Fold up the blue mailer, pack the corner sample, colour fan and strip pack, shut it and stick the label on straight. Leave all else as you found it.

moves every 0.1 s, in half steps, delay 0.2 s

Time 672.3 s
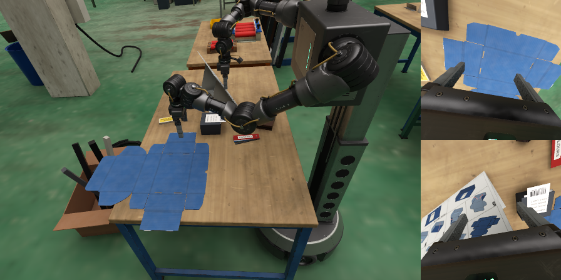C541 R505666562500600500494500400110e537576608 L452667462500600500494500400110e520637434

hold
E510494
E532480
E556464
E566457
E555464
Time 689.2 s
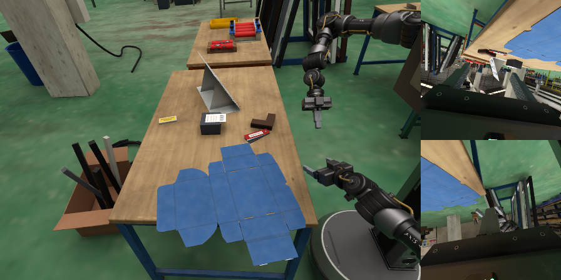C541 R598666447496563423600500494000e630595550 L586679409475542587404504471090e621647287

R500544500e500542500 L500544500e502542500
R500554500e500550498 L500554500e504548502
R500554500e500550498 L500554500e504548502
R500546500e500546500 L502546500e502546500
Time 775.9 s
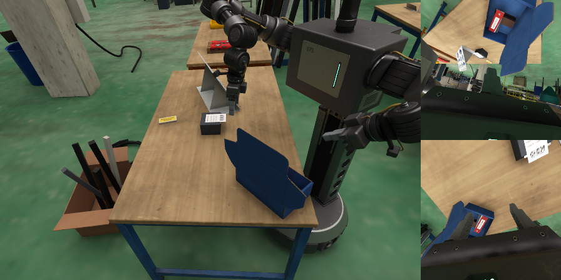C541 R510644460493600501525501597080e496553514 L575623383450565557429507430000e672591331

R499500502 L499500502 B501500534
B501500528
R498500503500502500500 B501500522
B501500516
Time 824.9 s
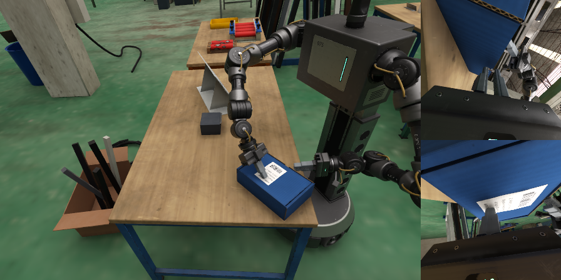C541 R538692406540576449578501562000e517608497 L570696419402515510484402487013e657665359

R552506542
R550506541 L494502498
R551506539
R549506538e493498512
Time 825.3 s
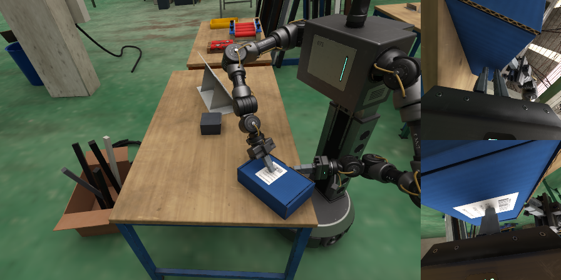C541 R546693413539576449578501562000e513606503 L570699419402515510484402487013e657665360

R535504526
R519504512
hold
hold
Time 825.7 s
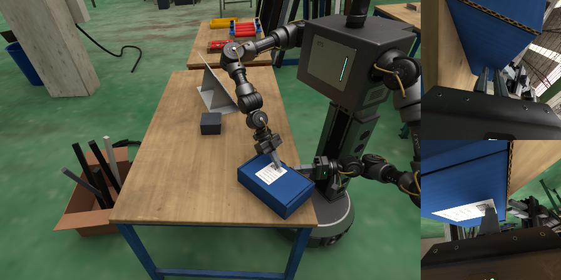C541 R555693420539576449578501562000e512606506 L570699419402515510484402487013e657666360

hold
R495474507
R487448516502500501540 L501498498500500500540
R459436541500500500540 L534486486500500500540
R438448569500500500540 L568474472500500500540
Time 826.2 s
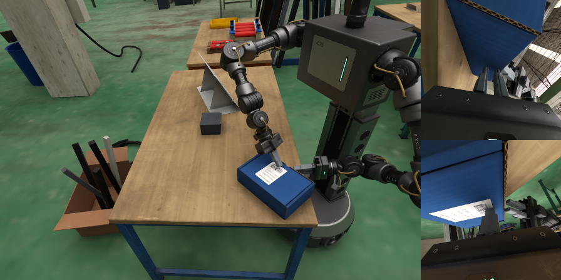C541 R555692421540576450578500563000e511605507 L570699419402515510484402487013e657666360

R424456587500500500540e471454594 L582458450500500500536
R422456591500498500536e476452598 L572446433
R424458587e482452599 L563440423
R426460582e488460590 L557444422
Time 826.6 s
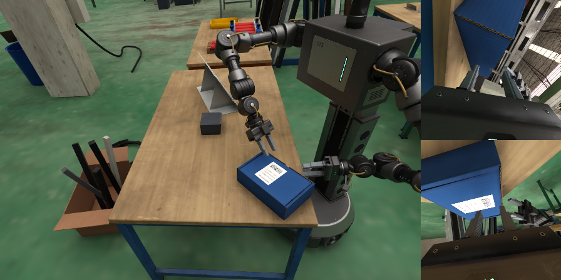C541 R544681432540577450578500562045e506595521 L580694414402515510484402487059e665659355

R453476554e494474560 L538464451
hold
R498502504
L499500497
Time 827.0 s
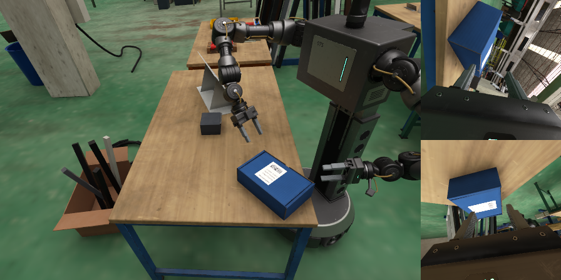C541 R531673447540577450578501563066e503587538 L591684400402515510484402487066e675639346

hold
R502500501
hold
R502500501
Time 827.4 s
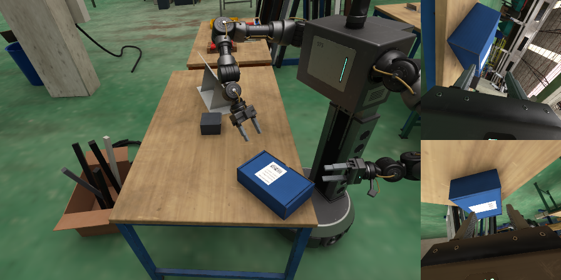C541 R531674448540577450578500563066e504587538 L591684399402515510484402487066e675639345

hold
hold
hold
hold
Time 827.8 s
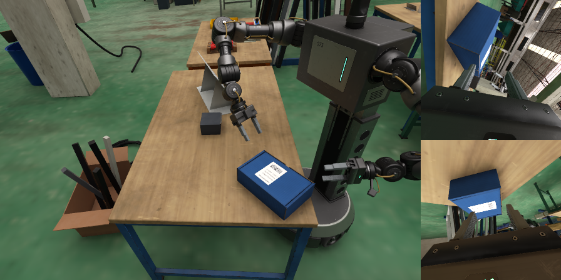C541 R531674448540577450578500563066e504587538 L591684400402515510484402487066e675639345

hold
hold
hold
hold
